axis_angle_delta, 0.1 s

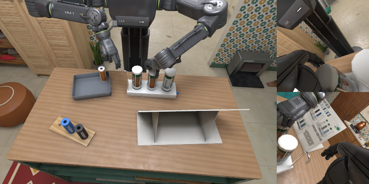R 447 -62 248, 0 0 -100, 82 57 -1, 74, tips 13 -4 105, 20 82 106, 5 83 105, -8 33 56, -18 32 50. L 424 136 168, 0 0 -100, 89 45 0, 62, tips 13 -2 105, 20 -76 105, 5 -76 105, -8 -34 55, -18 -33 50. Base. Camera 1012 85 775, -59 -3 -80, -6 100 2

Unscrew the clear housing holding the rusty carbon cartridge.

right position: 0.0 0.0 0.0; thumb: 0.0 0.0 0.0; index: 0.0 0.0 0.0; middle: 0.0 0.0 0.1; ring: 0.0 0.0 0.0; little: 0.0 0.0 0.0
left position: 0.0 0.1 0.0; rotation: 0.18 -0.04 -0.98 1.9; gripper: 6.1; thumb: 0.0 0.0 0.0; index: 0.0 0.0 0.0; middle: 0.0 0.0 -0.1; ring: 0.0 0.0 0.0; little: 0.0 0.0 0.0
base: 0.0 0.0 0.0
